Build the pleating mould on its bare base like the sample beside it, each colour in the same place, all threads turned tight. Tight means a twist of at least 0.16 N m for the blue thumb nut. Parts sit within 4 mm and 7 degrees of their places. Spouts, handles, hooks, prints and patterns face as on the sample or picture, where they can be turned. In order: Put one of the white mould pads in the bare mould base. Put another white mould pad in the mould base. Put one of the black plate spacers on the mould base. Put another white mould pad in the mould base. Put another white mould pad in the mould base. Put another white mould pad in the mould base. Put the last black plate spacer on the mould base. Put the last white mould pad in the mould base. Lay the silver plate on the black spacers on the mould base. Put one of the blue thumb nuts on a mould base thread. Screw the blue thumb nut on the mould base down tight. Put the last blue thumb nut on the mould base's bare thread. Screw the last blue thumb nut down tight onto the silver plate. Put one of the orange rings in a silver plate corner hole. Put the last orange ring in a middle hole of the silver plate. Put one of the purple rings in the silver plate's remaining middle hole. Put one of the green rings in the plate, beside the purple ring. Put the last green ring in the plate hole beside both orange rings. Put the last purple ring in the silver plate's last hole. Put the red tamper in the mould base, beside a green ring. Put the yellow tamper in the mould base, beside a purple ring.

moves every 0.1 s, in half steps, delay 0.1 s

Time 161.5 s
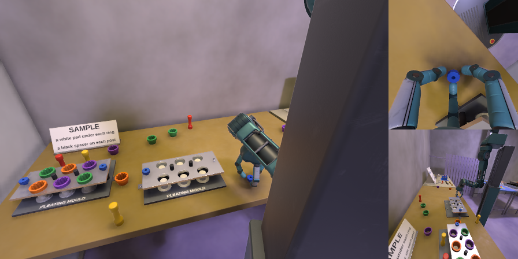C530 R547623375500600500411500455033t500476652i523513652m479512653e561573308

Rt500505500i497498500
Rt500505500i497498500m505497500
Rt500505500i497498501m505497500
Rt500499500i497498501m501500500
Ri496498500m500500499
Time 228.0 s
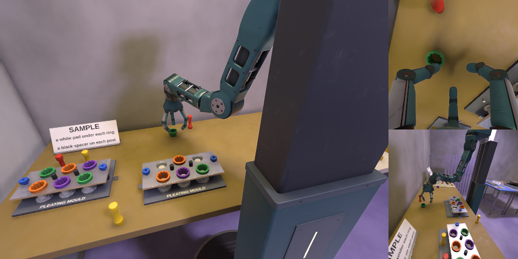C530 R471609453501600499528499404061t500461652i534520652m466519652e523555388

R478526546
R487516521
hold
hold
R499504498
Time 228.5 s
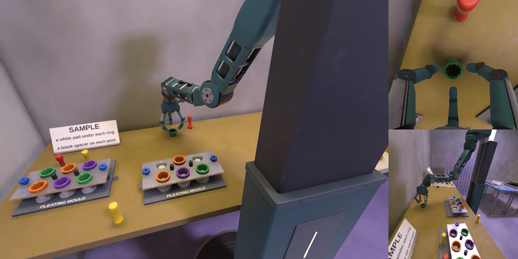C530 R467614462500600500528500404061t500461652i534520652m466519652e516549398

hold
hold
hold
R500514500t500505500i496497500m504498500
R500524500
R500530500t500505500
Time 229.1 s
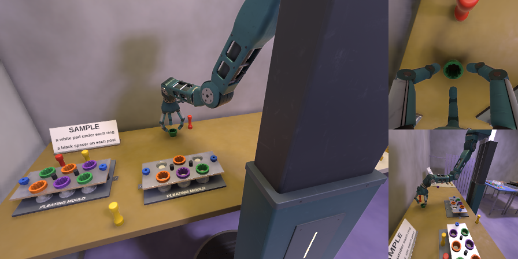C530 R466615462500600500528500404057t500463652i532519652m468519652e516549398

R500528500t500505500i496497500m504498500
R500520500t500505500i496498500m504498500
Rt500505500i496498500m504498500
Rt500505500i496498500m504498500
Rt500502499i497498499m502499499
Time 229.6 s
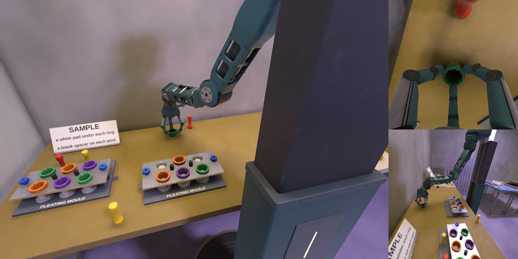C530 R466620462500600500528500404045t500471653i527516653m473516653e516549398

Rt500506498i491495497m508495497
Rt500511495i485491493m515492494
Rt500513495i483490493m516491493
hold
hold
R500498500m515491494
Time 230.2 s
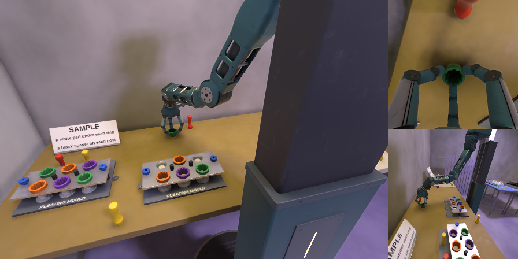C530 R466620462500600500528500404042t500472652i526515652m474515651e516549398

R501490496
R501472484500498500500
R498454466
R497438434500496500500
R497432405501494498500
